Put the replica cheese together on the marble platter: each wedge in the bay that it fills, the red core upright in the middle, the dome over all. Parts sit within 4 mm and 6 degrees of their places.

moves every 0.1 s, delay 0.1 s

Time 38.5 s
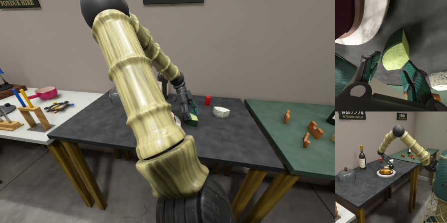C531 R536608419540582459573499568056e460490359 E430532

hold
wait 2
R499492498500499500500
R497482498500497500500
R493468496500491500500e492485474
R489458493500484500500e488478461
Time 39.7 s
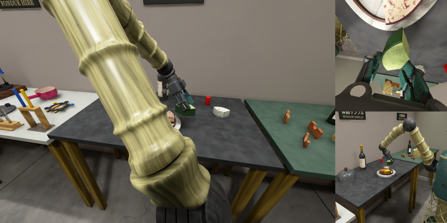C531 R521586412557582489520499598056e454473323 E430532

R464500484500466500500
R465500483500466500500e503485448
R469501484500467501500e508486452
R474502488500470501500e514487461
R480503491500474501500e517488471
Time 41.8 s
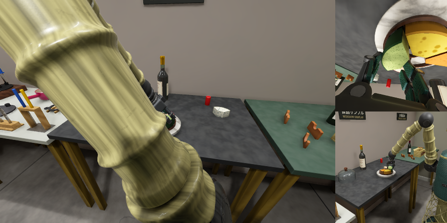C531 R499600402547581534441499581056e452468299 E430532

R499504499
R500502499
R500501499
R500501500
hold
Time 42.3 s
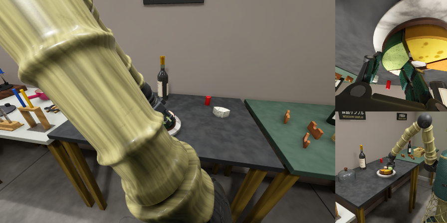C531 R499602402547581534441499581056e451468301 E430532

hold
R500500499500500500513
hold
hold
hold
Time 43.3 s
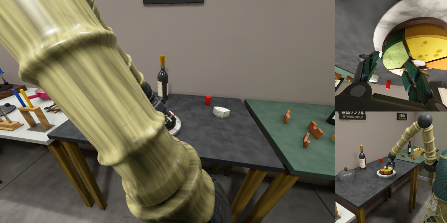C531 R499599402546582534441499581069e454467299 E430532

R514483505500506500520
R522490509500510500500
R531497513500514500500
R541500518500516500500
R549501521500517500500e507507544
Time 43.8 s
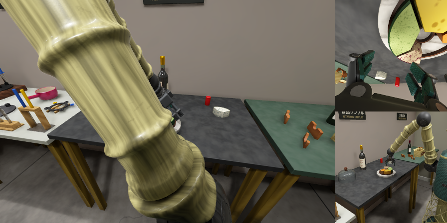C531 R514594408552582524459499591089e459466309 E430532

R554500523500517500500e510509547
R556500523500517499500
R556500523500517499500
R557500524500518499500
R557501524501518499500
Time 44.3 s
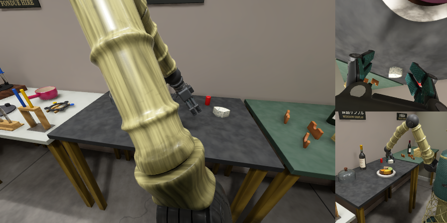C531 R544594421557582505491500600089e468470335 E430532

R557502524501517499500
R556503524500517500500
R556505524500517500500
R553507523501517499500
R548507520501517499500
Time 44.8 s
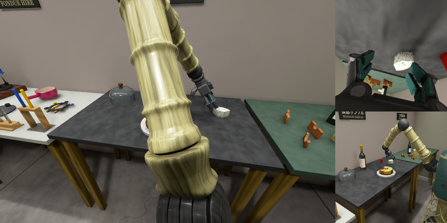C531 R574597435555582486524500597089e486480361 E430532

R540506516500515499500
R532505512500513499500
R521503508501509499500
R511501504501505499500
R504498500
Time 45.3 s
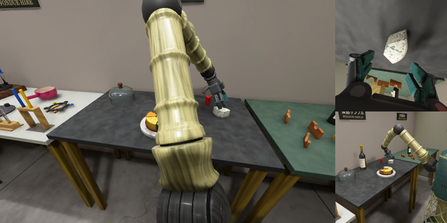C531 R589600441551582475544500590089e496488372 E430532

hold
hold
hold
hold
hold
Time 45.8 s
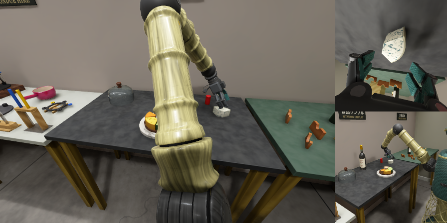C532 R588600437552582475544499590089e493487367 E430532

R499499497
R499499497
R499500498
hold
hold
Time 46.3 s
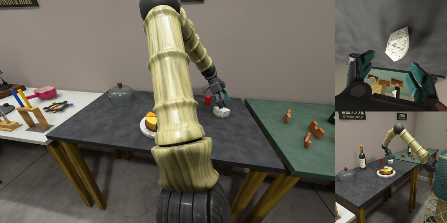C531 R588598439552582476544499590089e494487371 E430532

hold
hold
R502506504
R502506502499501500500
R502508501e500508509
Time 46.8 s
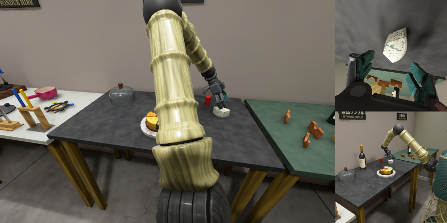C531 R589601441551582474545500589089e496489373 E430532

R502511500500500500500e501510510
R500513498
R499513497500500500486
R499509497
R499506497
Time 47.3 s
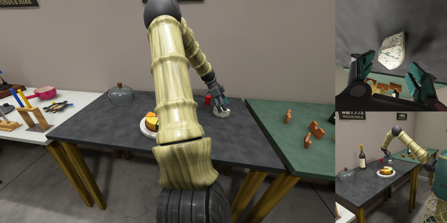C531 R589608440551582474545501589074e495492375 E430532

hold
hold
hold
R500500498501499500476
R500500499
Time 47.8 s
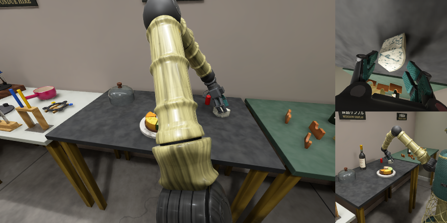C532 R589609439552582475544500590075e495492374 E430532

R500500499500500500500
hold
hold
hold
hold
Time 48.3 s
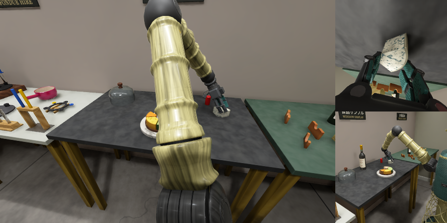C531 R590608441552582475544500590056e496493377 E430532

hold
hold
hold
R501502503
R501503503
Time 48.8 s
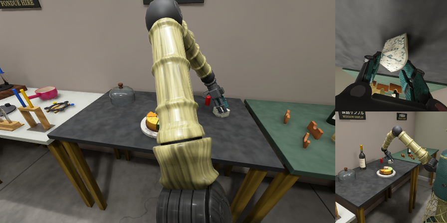C531 R590608443552582475544500590056e497494379 E430532

R501504503
R501505502
hold
hold
R500497500
R498487500
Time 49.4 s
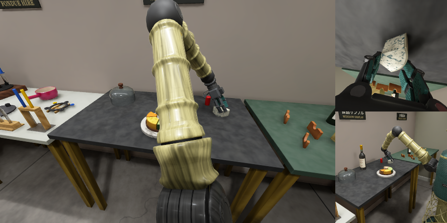C531 R590608443552582475544500590056e497494379 E430532

R490470498500498500500
R480457495500496500500
R468452490500494500500
R457457485501493500500
R447469483501492499500
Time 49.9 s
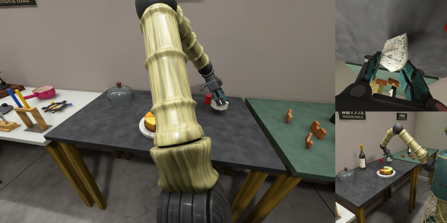C532 R579593437553582478538501593056e484480355 E430532

R441482482501492499500
R437491484500492500500e474504493
R438495487500492501500e477507497
R439499491500492501500
R441503494499492501500
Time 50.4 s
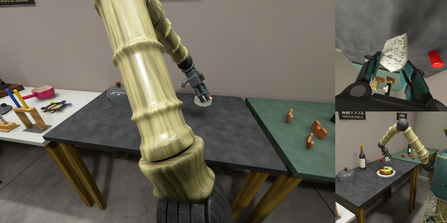C532 R548586430556582488523499597056e465475338 E430532

R442506499499492501500
R444510503499492501500
R445513505498492501500
R443509498498492501500e476504481
R443501490500491501500
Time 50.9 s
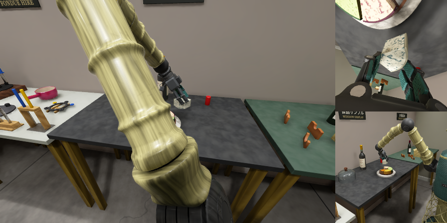C531 R517588431558582495507501600056e453477331 E430532

R446499487501491500500
R455499489501493501500
R466502493500494501500
R480505500499495501500
R490506505
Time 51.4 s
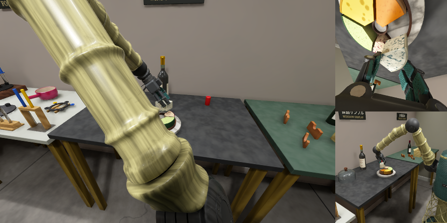C531 R493589428558582505492500600056e447477324 E430532

R495502502
hold
hold
hold
hold
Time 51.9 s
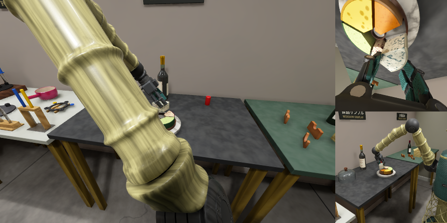C531 R491590428557582504492501600056e446478324 E430532

R500500500
hold
R500497497
hold
hold
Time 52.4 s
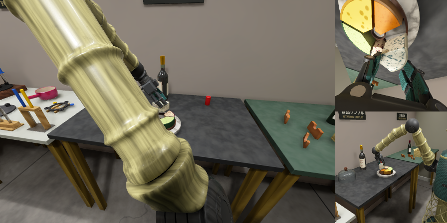C531 R491590427557582504492501600056e446477324 E430532

hold
hold
R497500495500499500500
R496503492
R497510493501499500500
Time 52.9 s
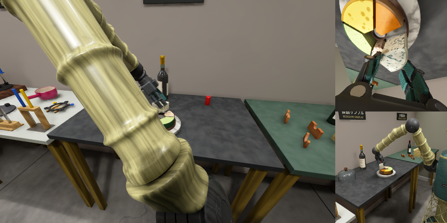C531 R490590426557582505491501600056e446477322 E430532

R498518496
R499520499e491509508
R499517500
R500511499
R500507498
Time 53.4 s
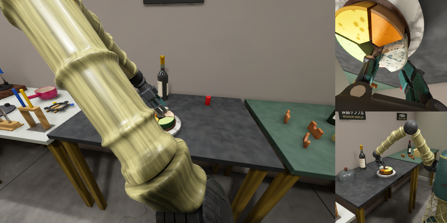C531 R490600425557582505491500600056e442481325 E430532

R500505499
R500505500
R500503500
R500501499
hold
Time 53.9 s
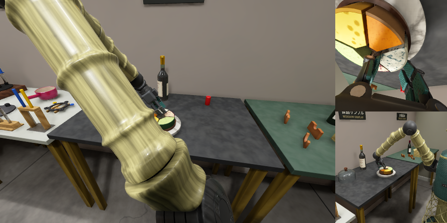C531 R490603425557582505490500600056e442482327 E430532

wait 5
R499498499
hold
hold
R500499499
hold
R500500499500500500513
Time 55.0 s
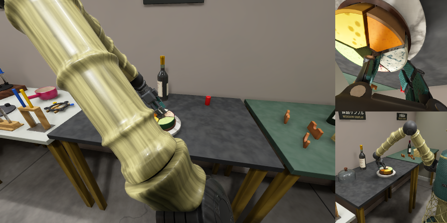C531 R490602425557582505490500600056e442482326 E430532

hold
R500499499
hold
hold
hold
R500492500
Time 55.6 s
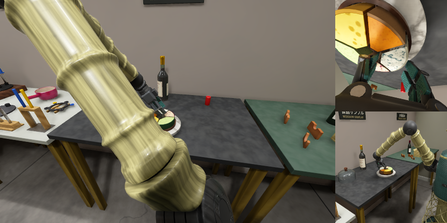C531 R490602425557582505490500600069e442482326 E430532

R501484500500501500500
R506478503500504502500
R512478506500508503500
R521486513500513505500
R530495518500518507500
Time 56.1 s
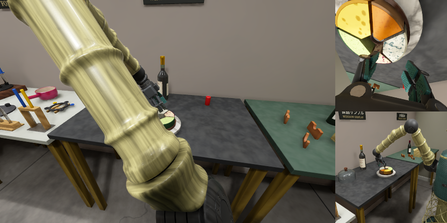C531 R495593428553585499502500600069e449478329 E430532

R539500524501522509500e535500541
R546501528502524510500e540503545
R550500530503524509500
R552500532504524509500
R553500532505524508500
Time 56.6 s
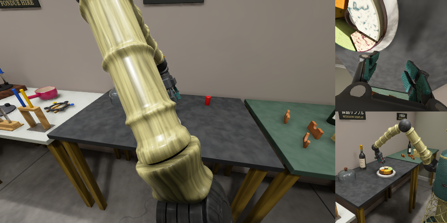C531 R517593442536592484541500591069e472479353 E430532

R553500532506523508500
R552500532507523507500e545511532
R553501532508524507500e543514531
R553502533508524506500e541516529
R552504532508524505500e528523530
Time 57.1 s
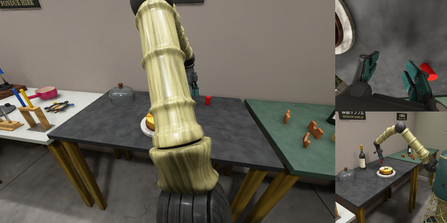C531 R546594460513598483577501564069e497486372 E430532

R549504531509524504500e523524527
R544503528510523503500e524520522
R538501522510521503500e513520519
R530500515509518502500e506519517
R517498508507513500500
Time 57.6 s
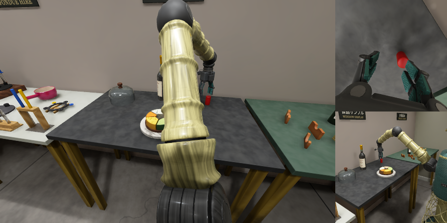C532 R569597474500600495596501527069e504497380 E430532

R508494501504508499500
R502492494503504499500
hold
hold
hold
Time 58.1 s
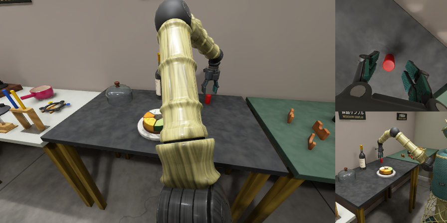C533 R571598469500600500599500516069e499492367 E430532

R496495491
R497500491
R498506493500499499500
R498511495
R499513499
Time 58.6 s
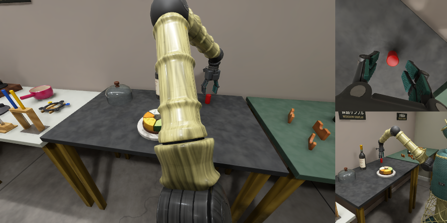C533 R570598466501600501599499517069e498491367 E430532

R501514502499500500483
R502513504
R501511505
hold
hold
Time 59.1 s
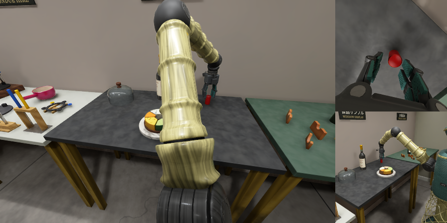C532 R572602471501600501599499517052e502496377 E430532

hold
R501503501500500500477
hold
R500501500
hold
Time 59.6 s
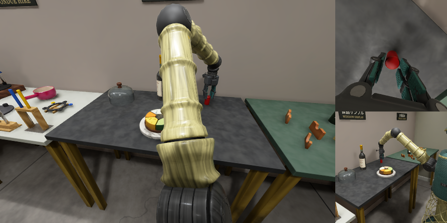C532 R572603473501600500599499517035e504497379 E430532

hold
hold
R499492498
R496483496
R490469491e495499498
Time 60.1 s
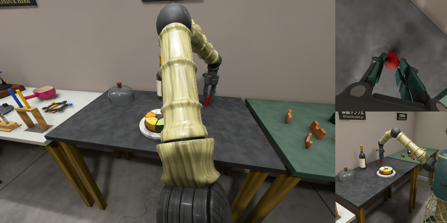C532 R571599471501600500599499517035e502496376 E430532

R483458484e488493492
R473453475e483488487
R464455467e479488484
R455466460e474492484
R449479456e472496487
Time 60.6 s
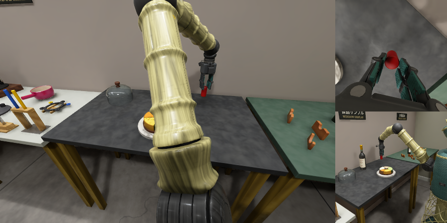C533 R555582455501600501599499517035e484481353 E430532

R446489455e473500490
R446496456e474503492
R448500459e475505492
R449502463e475505491
R451506467e474505488
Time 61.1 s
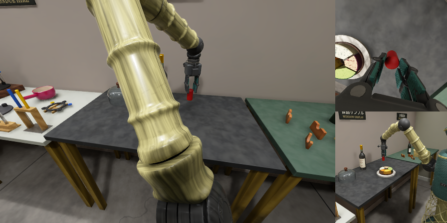C531 R529577437502600502599498516035e464475339 E430532

R452510471e472504481
R454514474e470502472
R454514471e469502465
R453505464e470502461
R455500460e472503461
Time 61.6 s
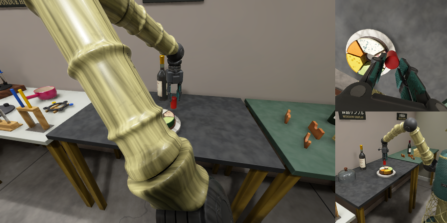C531 R503582419501600501599499517035e447476319 E430532

R462499465
R470501474
R482504488
R492507498
R496503499
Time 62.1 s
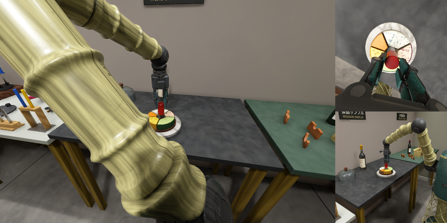C531 R490583409501600500599499516035e440477308 E430532

R498497496
hold
hold
hold
hold
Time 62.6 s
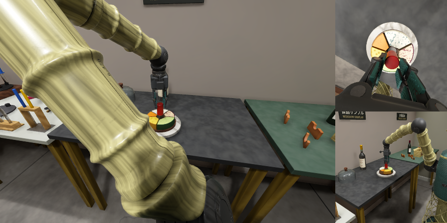C531 R490582409501600501599499517035e440477309 E430532

R500506500
R501514502e496506510
R501520503e496507512
R500521502
R500518499500500499500
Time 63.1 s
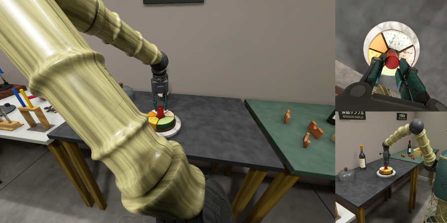C531 R490590410501600500599499517035e440479313 E430532

R500514498
R500512499
R500509500
R500506500
R500504499
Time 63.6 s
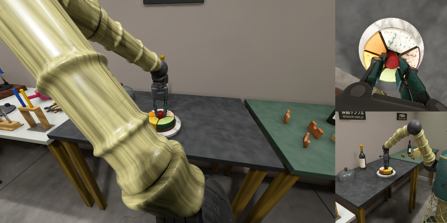C531 R490596410501600500599498517035e439480317 E430532

R500503499
R500503500
hold
hold
R500500500
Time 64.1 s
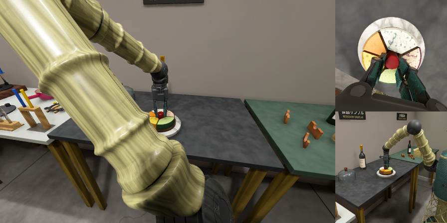C531 R490597410501600500599499517035e439480317 E430532

hold
hold
hold
R500500499500500500512
hold
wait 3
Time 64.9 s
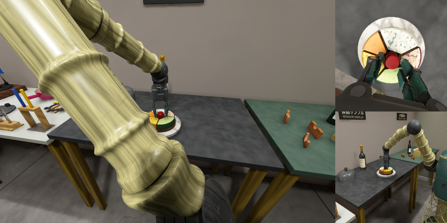C531 R490597410501600500599499517047e439480317 E430532

hold
R500487500
R500474500
R500463499e501494483
R500460499500500500523e500494482
R499463500e502494485
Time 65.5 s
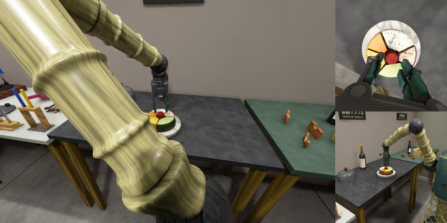C531 R490585410501600501599499517047e440477311 E430532

R500471500e503496488
R501483500e502498494
hold
hold
hold
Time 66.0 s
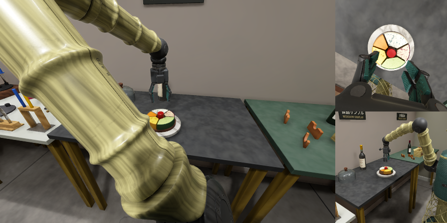C531 R490575410501600501599499517070e441476307 E430532

hold
hold
B502500499
B509500496
B520500491
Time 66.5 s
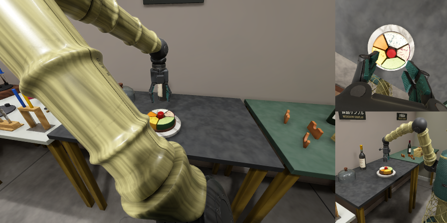C531 R490575410501600501599499517070e440476308 E430532

B530500487
B539499483
B547499479
B555499477
R499500500 B560499474
